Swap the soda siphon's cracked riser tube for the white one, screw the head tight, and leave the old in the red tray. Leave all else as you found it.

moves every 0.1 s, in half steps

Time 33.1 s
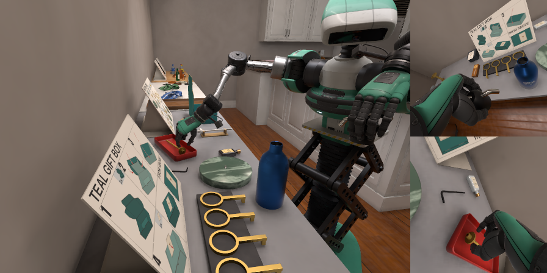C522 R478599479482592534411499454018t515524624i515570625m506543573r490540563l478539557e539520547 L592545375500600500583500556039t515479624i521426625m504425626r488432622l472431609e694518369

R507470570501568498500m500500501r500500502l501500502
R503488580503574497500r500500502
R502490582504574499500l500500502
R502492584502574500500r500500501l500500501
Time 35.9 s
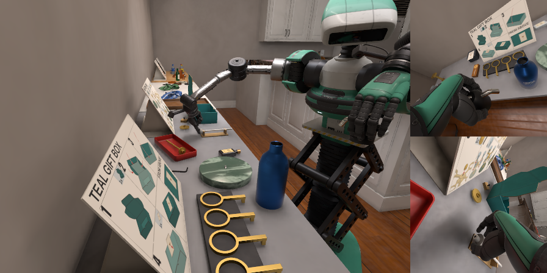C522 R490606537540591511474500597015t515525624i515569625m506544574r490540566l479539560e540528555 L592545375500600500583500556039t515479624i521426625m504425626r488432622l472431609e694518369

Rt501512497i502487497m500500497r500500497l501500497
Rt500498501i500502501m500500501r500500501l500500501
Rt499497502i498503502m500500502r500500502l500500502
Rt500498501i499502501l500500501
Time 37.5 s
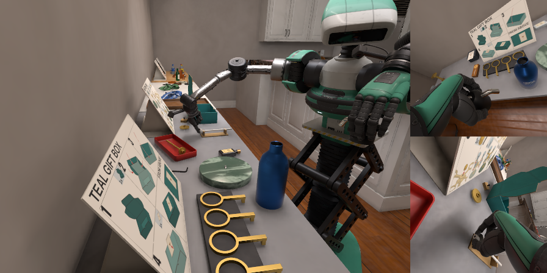C522 R490606537540591511474500597001t515535624i516558625m506544568r490540560l479540554e540528555 L592545375500600500583500556039t515479624i521426625m504425626r488432622l472431609e694518369

R500480500m500500497r500501497l500501498
R503460495498500500500
R508432484495498503500m500500497l500501498
R516412467490494509500e517460533 Lt500469490
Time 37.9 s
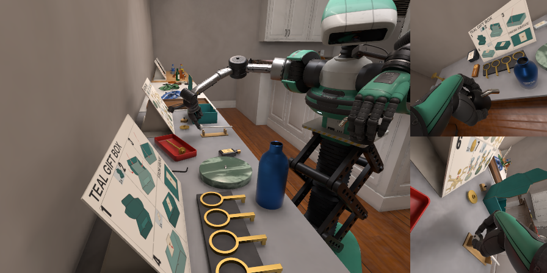C522 R490598536538592509473502596001t515535624i516558625m506544565r490541557l478541552e542525558 L592546375500600500583500556039t515479624i521426625m504425626r488432622l472431609e694518369

R531412443484488517500m500501498r500501499l500501499
R541422424478484520500
R543432417476482520500
R543438415474482521500r499502499 Lt503469491
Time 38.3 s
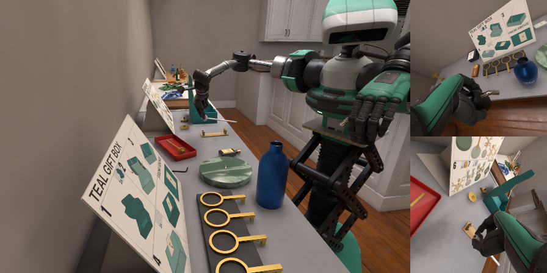C522 R498581521524597499462511592001t515535624i516558625m506545563r490542556l478542551e546518566 L592545375500600500583500556039t513480624i521427625m504425626r488432622l472431609e694518369

R543440415474482521500
R543440415474482521500
R543440417474482521500e508480506
R543440417474480521500
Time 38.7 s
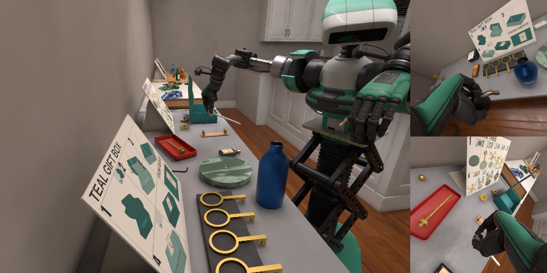C522 R506568502509598483447519583002t515535624i516558625m506545563r490543556l478542551e548515568 L592545375500600500583500556039t513480624i521427625m504425626r488432622l472431609e694518369

R541440416474480521500
R541442416474482521500 Lt504469491i499519495
R541442418475482523500
R541440418475482523500
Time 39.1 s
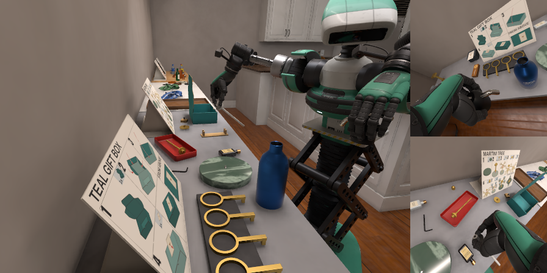C522 R515555483496594465432523570002t515535624i516558625m506545563r490543556l478542551e547511566 L592546375500600500583500556039t514480624i521427625m504425626r488432622l472431609e694518369

R541440418474482521500e496472476
R541442418474480521500 Lt504468490
R541442418475480523500
R541442418473482523500
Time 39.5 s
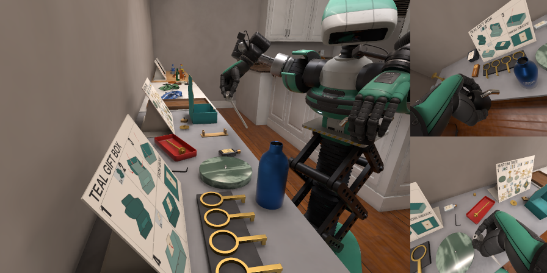C522 R524542464487584447419522555001t515535624i516558625m506545563r490543556l478542551e546506560 L592546375500600500583500556039t515480624i521427625m504425626r488432622l472431609e694518369

R541442418472482521500 Lt503467489i499520494m500514495
R541442418474480521500e495476462
R539442418475480523500e498472459
R539444418475482523500e497474455 Lt503465489i499521494
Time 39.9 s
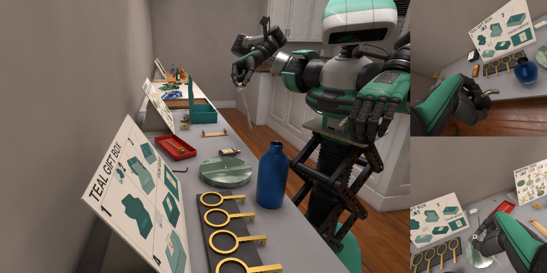C522 R532529446483570430410517539001t515535624i516558625m506545563r490543556l478542551e545500551 L592546375500600500583500556039t515480624i521427625m503426625r488432622l472431609e694518369

R539444418475482523500e496478451
R539444416473482523500e498480449
R538444414473482523500e499482447
R542448411477482522500e502482435
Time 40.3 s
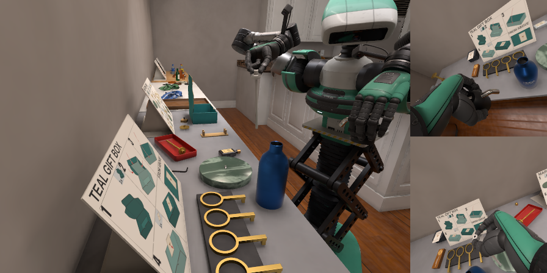C522 R541516427483552416403507524001t515535624i516558625m506545563r490543556l478542551e545495540 L592546375500600500583500556039t515480624i520427625m503426625r488432622l472431609e694518369

R546460402482486517500e505480420
R546478398486490512500e511482404
R541492409 Lt503466489i500520494
R531502434
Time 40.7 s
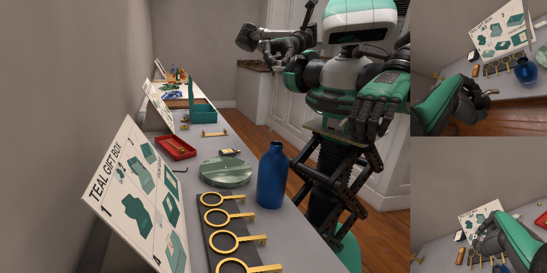C522 R551510405486543411401500516001t515535624i516558625m506545563r490543556l478542551e547491521 L592546375500600500583500556039t515480624i521427625m503426625r488432622l472431609e694518369

R515502467
hold
hold
hold
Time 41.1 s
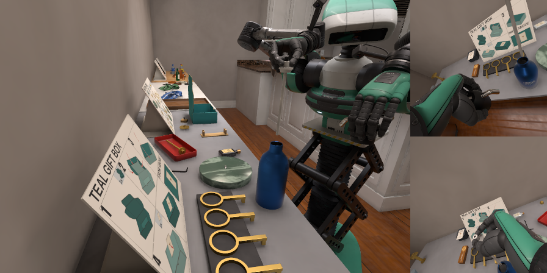C522 R553511401486542411401500516001t515535624i516558625m506545563r490543556l478542551e548491516 L592545375500600500583500556039t515480624i521427625m503426625r488432622l472431609e694518369

hold
R502516501496500501500
R503530505494500501500
R501542506496500501500
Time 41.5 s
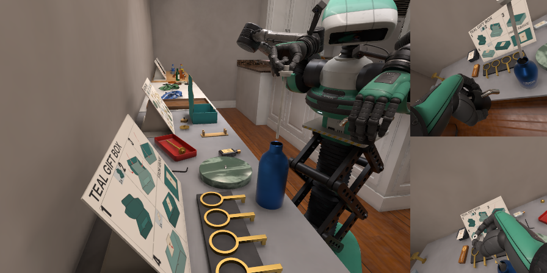C522 R553514402485540410401500516001t515535624i516558625m506545563r490543556l478542551e547493516 L592546375500600500583500556039t515480624i521427625m503426625r488432622l472431609e694518369

R500552502
R500572498
R500586498
R500596498e491532480
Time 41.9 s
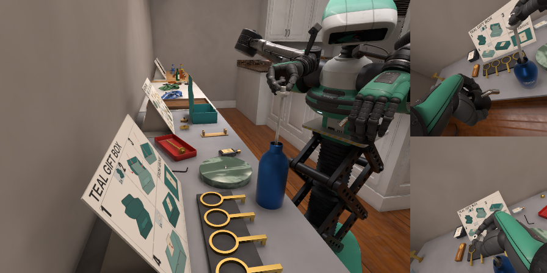C522 R553529402486540409401500516001t515535624i516558625m506545563r490543556l478542551e545499513 L592545375500600500583500556039t515480624i521427625m503426625r488432622l472431609e694518369

R500598498t502512496
R501600498
R500596498
R500578500
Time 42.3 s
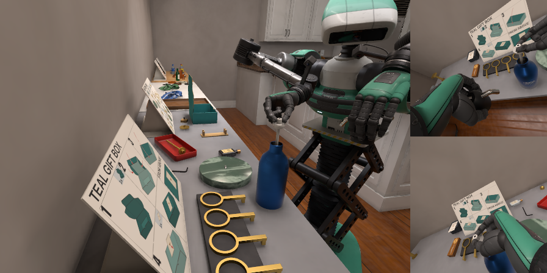C522 R553550401486539409401500516002t515535624i516558625m506545563r490543556l478542551e543508508 L592546375500600500583500556039t515480624i521427625m503426625r488432622l472431609e694518369

R500558502
R500532502
hold
hold
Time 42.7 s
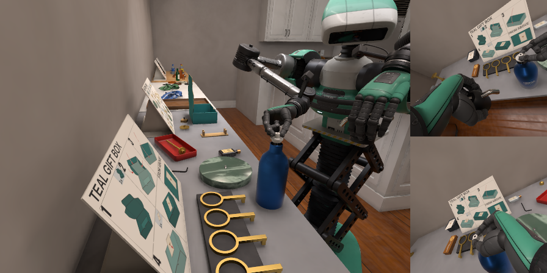C522 R553558401486539409401500516002t515535624i516558625m506545563r490543556l478542551e543512506 L592545375500600500583500556039t515480624i521427625m503426625r488432622l472431609e694518369

hold
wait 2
R500502500 Lt502466489m502513496
R500504500
R500508502
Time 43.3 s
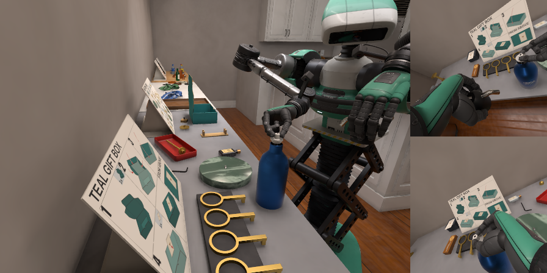C522 R553559401486539409401500516002t515535624i516558625m506545563r490543556l478542551e543512506 L592546375500600500583500556039t515480624i521427625m505426625r488432622l472431609e694518369

R500510502
R500510500
R500508500
R500510500
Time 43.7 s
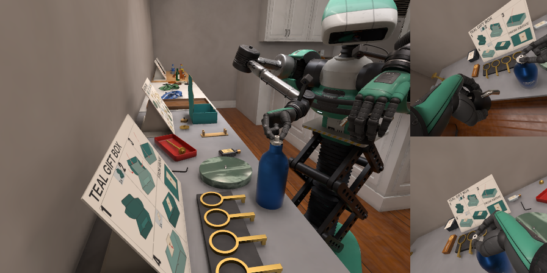C522 R553561401486539409401500516002t515535624i516558625m506545563r490543556l478542551e543513506 L592545375500600500583500556039t515480624i522427625m505426625r488432622l472431609e694518369

R500512500
R500510500
R500510500
R500498500
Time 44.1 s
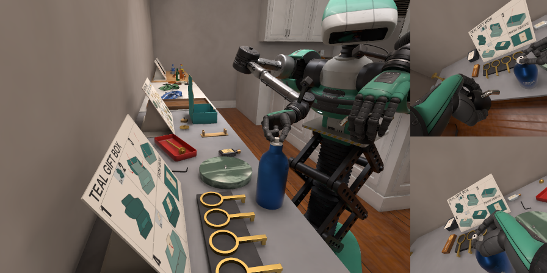C522 R553562401486539409401500516002t517535624i516558625m506545563r490543556l478542551e543514505 L592545375500600500583500556039t515480624i522427625m505426625r488432622l472431609e694518369

hold
hold
hold
hold
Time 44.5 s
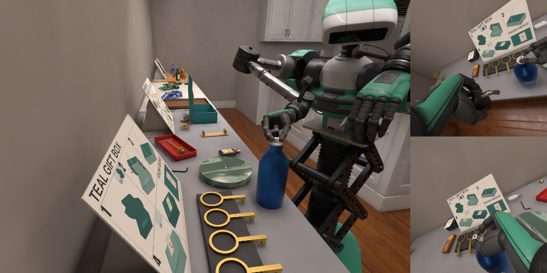C522 R553562401486539409401500516002t516535624i516558625m506545563r490543556l478542551e543514505 L592546375500600500583500556039t515480624i522427625m505426625r488432622l472431609e694518369

Lt504465489m500513496
Rt500506498i501494498
Rt501500500i500499500
Rt500499500i500501500
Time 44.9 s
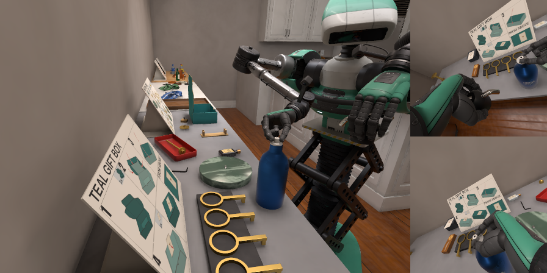C522 R553562401486539409401500516003t516533624i516559625m506545563r490543556l478542551e543514505 L592545375500600500583500556039t515480624i521427625m504426625r488432622l472431609e694518369

Rt500499500i500502500
Rt500498500i500502500
Rt500498500i499503500
Rt500498500
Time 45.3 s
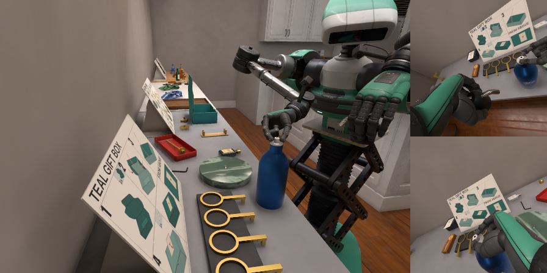C522 R553562401486539409401500516007t516531624i515562625m506545563r490543556l478542551e543514505 L592546375500600500583500556039t515480624i521427625m504426625r488432622l472431609e694518369

Ri500502500m500500502r500499501l500499501
Rt500499500r500499502l500500503
Rt500499500i500501500m500499507r500498506l500499503
R502494510t499494500i499506500m500497506r500499504l501498506
R505486528t499488500i499511500m500499506r500499506l501499503
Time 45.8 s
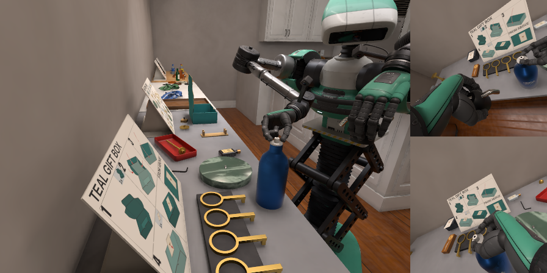C522 R553562402486540409401500516010t515529624i515565625m507543569r490541561l478540555e543514506 L592546375500600500583500556039t515480624i521427625m504426625r488432622l472431609e694518369

R507476544t500484500i500515500m500500505r500499505l500500503
R510470555t500483500i500517500r500499503l500500502
R511490551t500483500i500517500r500500502
R509534535502500500500t500482500i500517500
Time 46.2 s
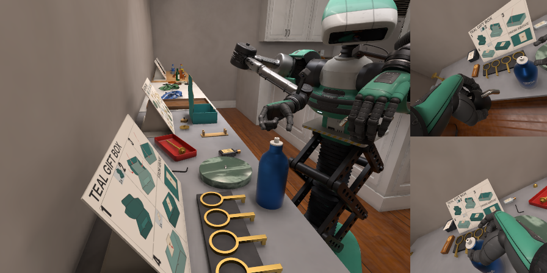C522 R555557412486540409401500516041t515508624i515586626m507543574r490540565l478540558e541511514 L592545375500600500583500556039t515480624i521427625m504426625r488432622l472431609e694518369

R505566519t500483500i500517499l501500501e499518488
R504576516502502500500t500485499i500514498e510496467
R504572516502502501500e521474451
R507570519504500501500e529468443
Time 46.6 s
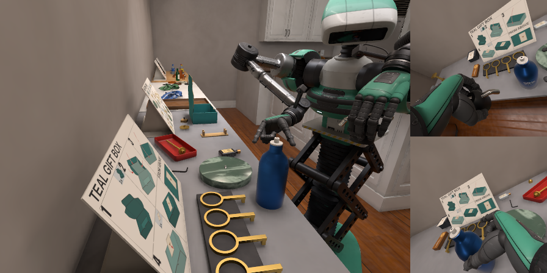C522 R556573416485541410401500516070t515489623i515605624m507543574r490540566l479540559e543510508 L592545375500600500583500556039t515480624i521427625m504426625r488432622l472431609e694518369

R504556516e524478455
R500526508l500499500e515490476
Re503500495
hold
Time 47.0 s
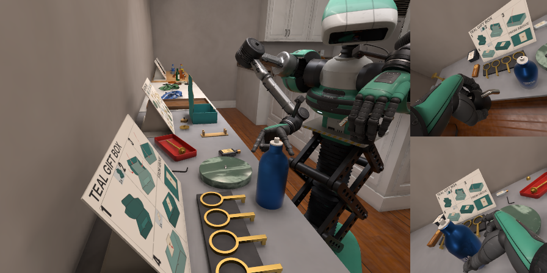C522 R556580418485542410401500516072t515488623i515606624m507543574r490540566l479539559e546508502 L592545375500600500583500556039t515480624i521427625m504426625r488432622l472431609e694518369

hold
Ri501500500m500500501
Ri502500500m499501512r500499505l501500501
Ri504500500m498512532r499501525l501498514
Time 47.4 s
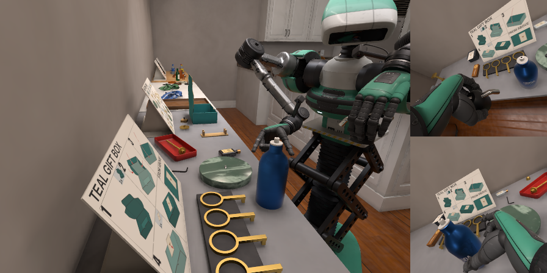C522 R556580418485542411401500516071t515488623i516605624m506543578r490540567l479539560e546508502 L592545375500600500583500556039t515480624i521427625m504426625r488432622l472431609e694518369

Ri505500500m498540546r498527550l499510538
Rm498559535r498555548l493542546
Rm500542516r499562525l492562527
Rm500522501r500533505l495549504
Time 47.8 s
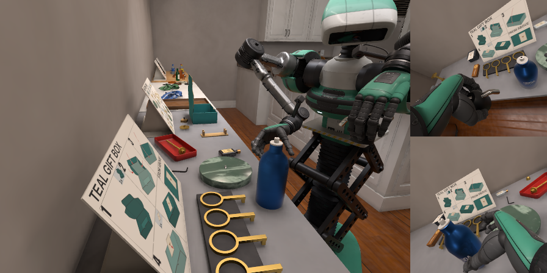C522 R556580418485542411401500516096t515488623i521605624m504597626r488590624l473578610e546508502 L592546375500600500583500556039t515480624i521427625m504426625r488432622l472431609e694518369

Rm500510499r500516498l499525493
Rm500507500r500507498l500510495
hold
hold
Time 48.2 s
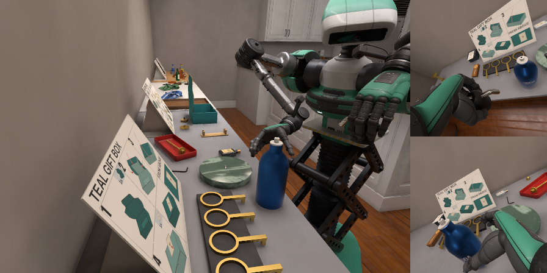C522 R556580418485542411401500516096t515488623i521605624m504607625r488606621l472604603e546508502 L592545375500600500583500556039t515480624i521427625m504426625r488432622l472431609e694518369

hold
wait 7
R496510476 L463500526
R492520452 L426502551
R490526443 L410504562
